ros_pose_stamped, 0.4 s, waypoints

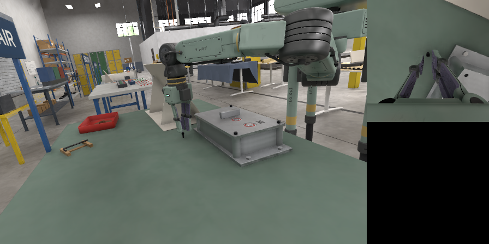R 646 -288 905, 0 0 -100, -100 5 0, 18. Base. Camera 1070 247 1139, -60 -74 -30, -75 65 -12
pose: {position: {x: 0.6456, y: -0.2877, z: 0.9051}, orientation: {x: -0.689, y: 0.724, z: 0.000, w: 0.001}}
gripper: {position: 0.0181}
base: {forward: 0.0000, left: 0.0000, turn_left: 0.000}

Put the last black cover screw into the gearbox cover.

pose: {position: {x: 0.6451, y: -0.2870, z: 0.8908}, orientation: {x: -0.689, y: 0.725, z: 0.000, w: 0.001}}
base: {forward: 0.0001, left: -0.0001, turn_left: 0.000}
